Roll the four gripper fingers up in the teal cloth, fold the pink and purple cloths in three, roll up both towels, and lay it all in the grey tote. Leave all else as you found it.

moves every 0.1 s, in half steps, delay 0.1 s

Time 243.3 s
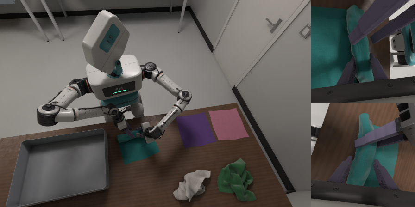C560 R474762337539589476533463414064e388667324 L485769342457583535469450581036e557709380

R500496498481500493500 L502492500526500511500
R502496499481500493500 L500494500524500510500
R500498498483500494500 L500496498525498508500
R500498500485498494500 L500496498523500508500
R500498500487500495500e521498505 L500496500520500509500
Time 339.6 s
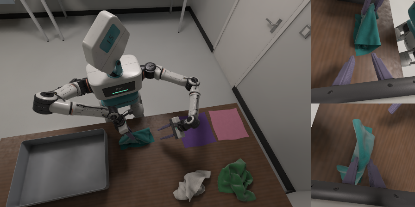C560 R478753328537591482534469411027e387656332 L522752333437578499468476592050e575707408

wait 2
R499508506502500500500
R495518511504500501500
R494524515506500501500
R494524515506500501500
R494526515506498501500
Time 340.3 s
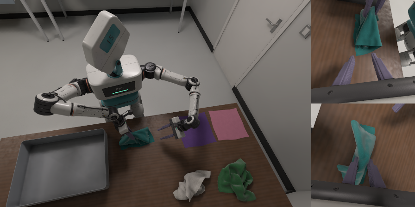C560 R477757330536592485534472410027e388657330 L522752333437578499468476592050e575707408

R494526515507498504500
R494530517509500504500e515510491
R494532517510500502500
R493536521511500505500
R493534519511500505500
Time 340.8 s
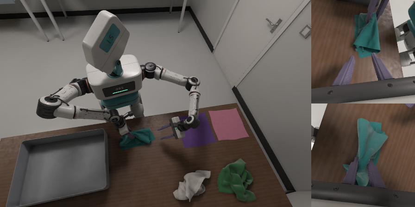C560 R475765334534594492535480408026e391661327 L522752333437578499468476592050e575707408

R494526515507500504500
R495518511505500503510
R499510506503498503503
R500504502501498502520
hold
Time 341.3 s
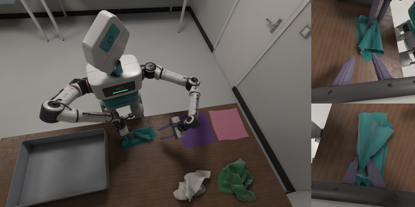C560 R474770337531595498536486408029e392664325 L522752333437578499468476592050e575707408

R500500500
hold
R500500500500500500511
hold
R500496498
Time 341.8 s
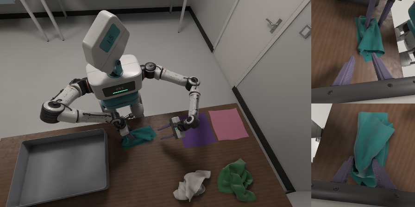C560 R474770338531595498536486408056e392664325 L522752333437578499468476592050e575707408

R499484496500500502500
R498466493501502504503
R498448491500502508500e488482514
R497436489501500511500e490478516
R495438486501500513500
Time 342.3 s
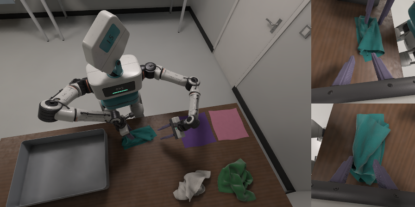C560 R473761336526596498536488407059e389661328 L522752333437578499468476592050e575707408

R494450482501502513500
R492470482501502513500
R489482479501500513497
R482490475501500513500
R477492469501500513495
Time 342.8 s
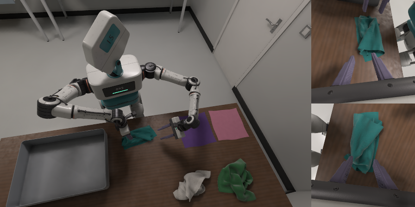C560 R471751331515599499536493407059e390660328 L522752333437578499468476592050e575707408

R472494464501500513500
R467494461501502513492
R464496456501502513500e496502499
R466498456501500513500
R478498474500500508500
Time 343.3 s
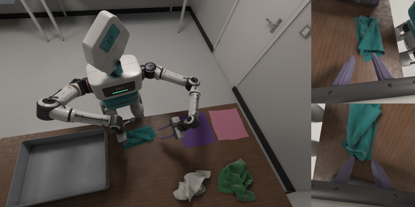C560 R462749320503600500536499407050e388662327 L522752333437578499468476592050e575707408

R492500492
R500500500500500502500
hold
hold
R502502499500514500500 L499502504500498492500
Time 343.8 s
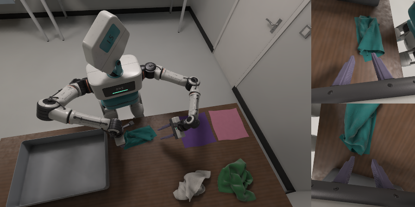C560 R461749318500600500536500407050e389662327 L522752333437578499468476592050e575707408

R507502498500528500500 L496502509502498484500
R507502498500534500500 L495504511504498483500e500476502
R507504498500534500497 L496504509504496483500e499478498
R507506498500532500500e513490507 L496502509502496482500
R507506498500532500500 L496502509502498482500
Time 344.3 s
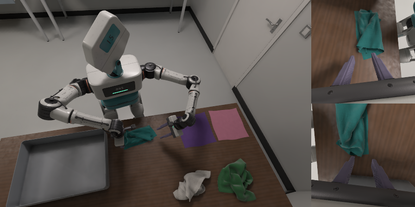C560 R462750317500600501510501401050e391660328 L521753336449586499462479590050e575702408

R509506498498532500500 L496504509502498484500
R506508500500532500500 L496504509502496484497
R506506500500532500500 L496502509504496484500
R507508498500532500500 L494502509504496484500
R507508498500530500500 L494504509501496486500
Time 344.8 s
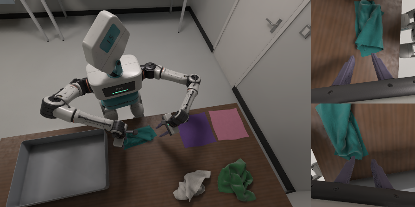C560 R464752317500600500479500402047e395659329 L520753338463593500456483588047e574699407

R507508498500530500500e503508495 L494504507501498486500
R507508498500532500500 L494502507501498486500
R507510498500532500500 L494502507501496486500
R506510500500530500500 L494506509501496488500
R507508498500530500500e505506497 L494506509501496488500
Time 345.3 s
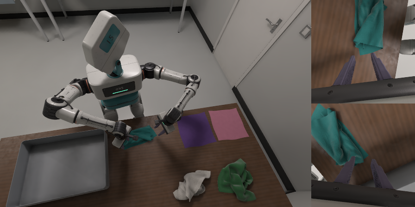C560 R466755316500600500451500413047e397660329 L518754340476597500451488586047e573696404

R507510498500530500500e502514490 L492508506501496488500
R507512498500530500500 L492508506501496488500
R507514498500530500500 L492512506501496488500
R507514498500530500500 L492514506501496490500
R506514500500528498500e505508495 L492516506501496490500
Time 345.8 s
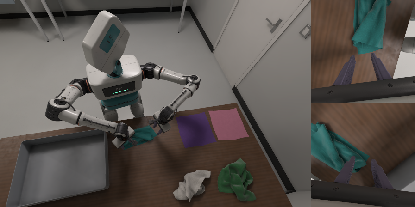C560 R468758316500600500428500431047e400662327 L516757342488599500447494584047e571695401

R504514499498528500500e501514490 L492516506501496490500
R505516497498530500500e506512493 L492516506501496490500
R507518498500530500500e511506499 L490518506501496490500
R507518498500528500500e514502501 L491520504500496492500
R506516500500526500500e512500501 L491518504500496492500
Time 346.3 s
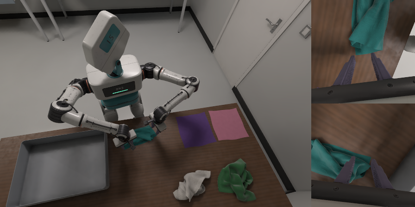C560 R469762315500600500412500453047e402665326 L514762344497600500443499582047e569694397

R504508499500516500500e506500501 L495512505
hold
R500500500
R500500500500500500500
R500504500 L500502498
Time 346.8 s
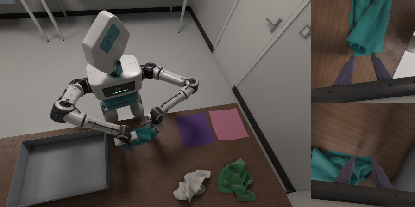C560 R470764315500600500407500462047e403665326 L513764344500600500442500581047e568694395

R498520500e497518489 L500520498
R497538497e495532480 L500538500
R497540495 L500540502
R499532498 L500532500
R498522500 L500524500
